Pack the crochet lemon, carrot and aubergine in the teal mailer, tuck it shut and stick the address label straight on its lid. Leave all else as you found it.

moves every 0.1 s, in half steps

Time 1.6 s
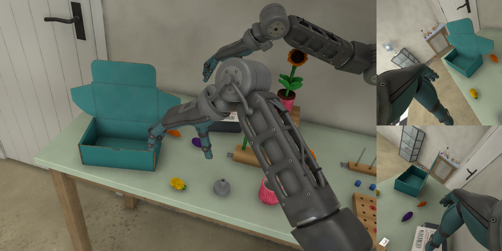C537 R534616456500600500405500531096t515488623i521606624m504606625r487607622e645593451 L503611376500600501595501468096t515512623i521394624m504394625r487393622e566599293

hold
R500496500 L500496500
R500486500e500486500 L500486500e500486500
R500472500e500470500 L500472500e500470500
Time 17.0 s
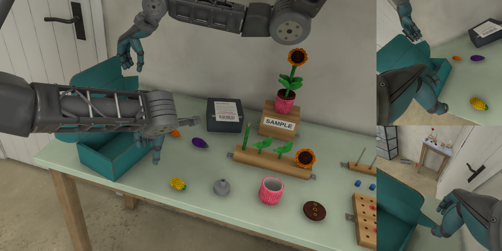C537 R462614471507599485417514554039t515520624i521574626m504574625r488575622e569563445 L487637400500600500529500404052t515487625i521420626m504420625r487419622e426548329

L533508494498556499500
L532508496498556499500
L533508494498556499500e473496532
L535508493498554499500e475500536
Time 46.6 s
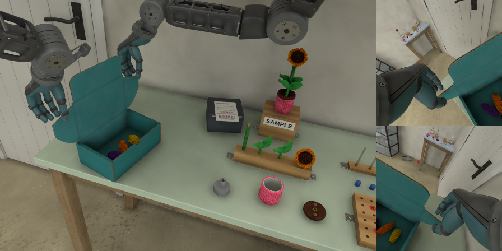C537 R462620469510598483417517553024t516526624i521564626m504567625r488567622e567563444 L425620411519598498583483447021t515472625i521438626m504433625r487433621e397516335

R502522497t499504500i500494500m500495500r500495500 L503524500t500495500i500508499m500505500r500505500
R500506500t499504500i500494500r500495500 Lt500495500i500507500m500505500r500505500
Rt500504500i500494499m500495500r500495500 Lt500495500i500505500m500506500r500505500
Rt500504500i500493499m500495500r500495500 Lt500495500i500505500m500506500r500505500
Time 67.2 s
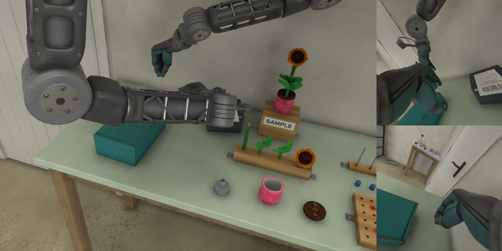C537 R485624481495600503420494559000t515542624i521553625m504550625r487551622e594547470 L516629442491586550531550419044t515483624i521424625m504424625r488423621e450567360

L599494540529546504500
L595498542529546501500
L592504540529546501500
L571524531523536499500
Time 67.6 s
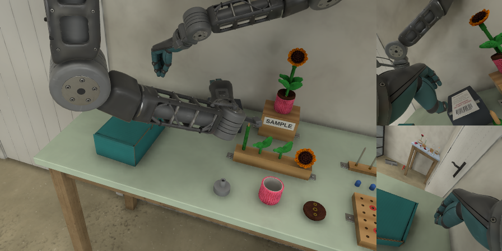C537 R485623481495600503420494559000t515542624i521553625m504550625r487551622e594547470 L537628451509573568504568426044t515483624i521424625m504424625r488423621e456568372

L542550520514522498500
L519546508507512497500
L505520503
L499504502
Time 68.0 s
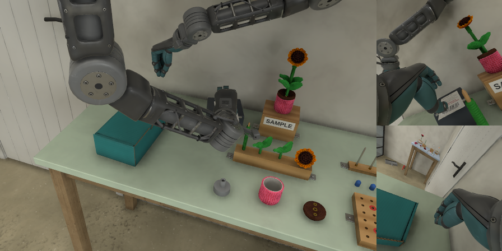C537 R485623481495600503420494559000t515542624i521553625m504550625r487551622e594547470 L542635452515570570499571430044t515483624i521424625m504424625r488423621e462568377

hold
Lt500498500i500503500m500502500r500502500
L501514498t500495500i500505500m500505500r500505500
L502532497i500505500
L504542498t500496500i500505500m500505500r500505500
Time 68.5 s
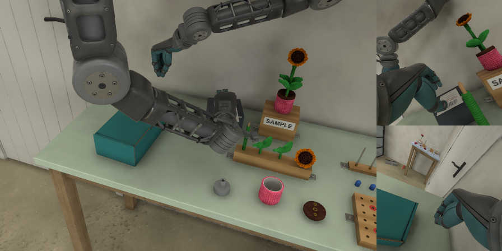C537 R485624481495600503420494559000t515542624i521553625m504550625r487551622e594547470 L542639452515570570499571429036t515479624i521428625m504428625r488427621e465568378

L506542499t500496500i500505500m500505500r500505500
L502538504i500505500m500505500
L501530508t500497500i500505500m500505500r500505500
L502518511t500496500i500505500m500505500r500505500
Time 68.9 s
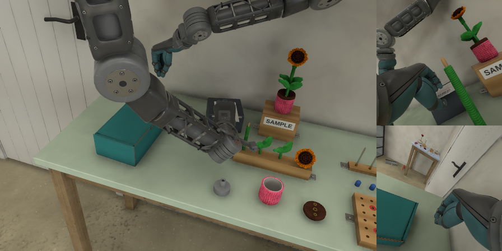C537 R485624481495600503420494559000t515542624i521553625m504550625r487551622e594547470 L542647453515570570499571430027t515476624i521434625m504434625r488432621e474568380

L502506511i500505500m500505500e512498501
L500500507t500496500i500505500m500505500r500505500e502500494
L499498502t500496500i500505500m500505500r500505500e497502490
L500498500t500496500i500506500m500505500e497502490
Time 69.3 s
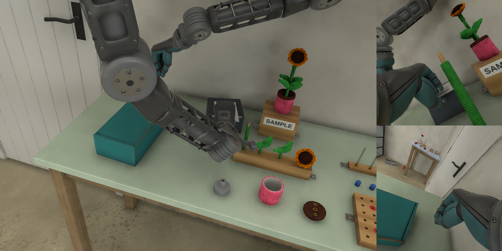C537 R485624481495600503420494559000t515542624i521553625m504550625r487551622e594547470 L543647455515570570499571429016t515471624i521440626m504440625r488438621e475568379

L500498500t500496500i500506500m500505500r500505500e498500489
L499498502t499496500i500506500m500505500r500505500e499500492
Ri500497499 L500498500t499496500i500506500m499500500e500500497
Lt500495500r500505500e500498500
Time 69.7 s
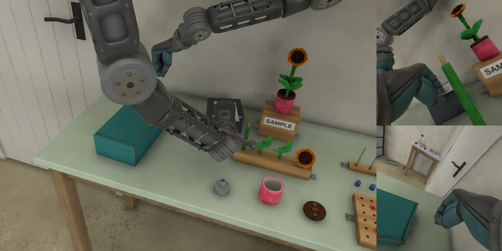C537 R485624481495600503420494559000t515542624i521553625m504550625r487551622e594547470 L543647454515570570499571429008t515468625i521446626m504443626r488444622e475568378

Lt500497499i500503499m500502499r500508500
Ri500498499 Lt500492498i499505498m501504499
Lr500502499
Li500503498r500503499
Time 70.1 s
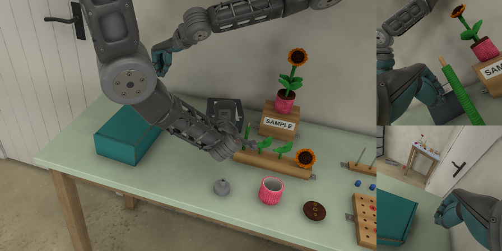C537 R485624481495600503420494559000t515542624i521553625m504550625r487551622e594547470 L543646454514570570499571430005t515468625i521449625m504446625r487447623e475568378

L499500502
L499492504t501493498r500502499
L500484507t501492498i500504499m500503499r501503498
L499476509t501493498i499505499r501503499
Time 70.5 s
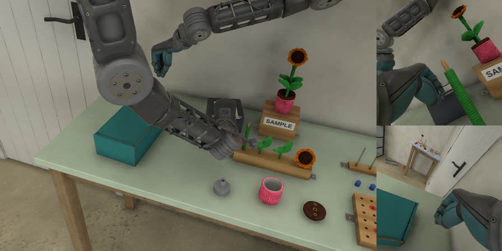C537 R485624481495600503420494559000t515543624i521553625m504550625r487551622e594547470 L543644455515570570499571429000t515463624i521450625m504447624r487449621e473568377

L499470509t501493498i499506498
L500458507t501493498i499507498m500502500r500501500
L500446507t501492497i499508497r500501500
L500434507t501490497i499509497m500503499
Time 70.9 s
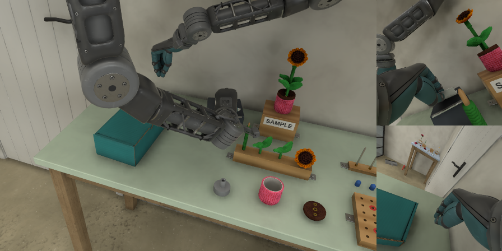C537 R485624481495600503420494559000t515543624i521553625m504550625r487551622e594547470 L543636457515570570499571429000t515462623i521451625m504448625r488451621e466569375

L501426506500502500500t501489496i499509496m500504498
L501422508t501487496r500501499
L501422508t502486495i500510496m500504498
L501446506
